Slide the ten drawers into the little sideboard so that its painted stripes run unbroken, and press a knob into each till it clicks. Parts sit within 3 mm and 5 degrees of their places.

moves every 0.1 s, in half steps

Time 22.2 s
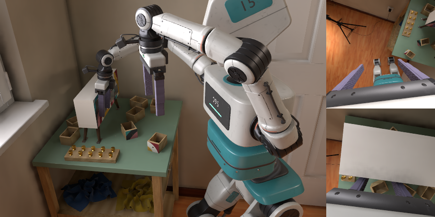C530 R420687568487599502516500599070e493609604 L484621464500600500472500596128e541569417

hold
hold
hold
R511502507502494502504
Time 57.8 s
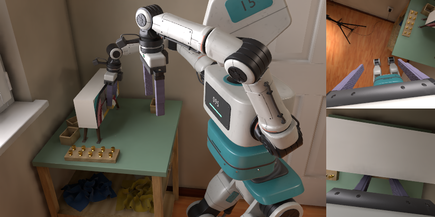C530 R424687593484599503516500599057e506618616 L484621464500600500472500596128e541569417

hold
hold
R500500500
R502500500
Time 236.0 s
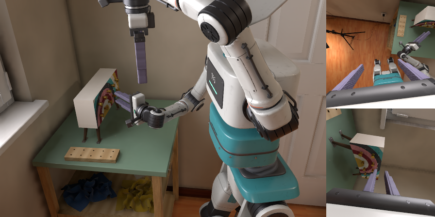C530 R439661557434500576500400500028e524675567 L476592461500600500489500599128e525541405

R528470496e527518480
R514484499e515510487
R504496500
hold
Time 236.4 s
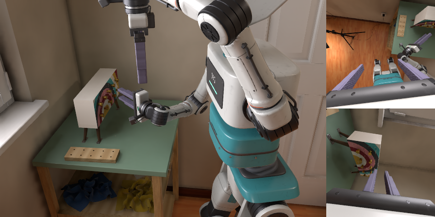C530 R443657557435499576500400500028e528677565 L476593461500600500489500599128e525541405

hold
hold
hold
hold
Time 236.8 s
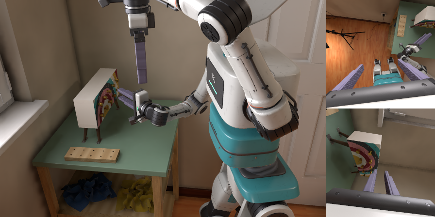C530 R443657557435499576501400499028e528677565 L476593461500600500489500599128e525541405

hold
hold
hold
hold
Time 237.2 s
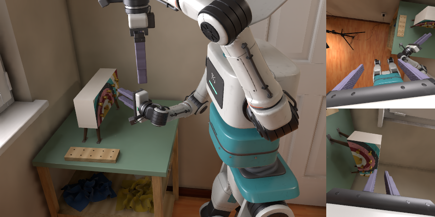C530 R443657557435499576501400499028e528677565 L476593461500600500489500599128e525541405

done
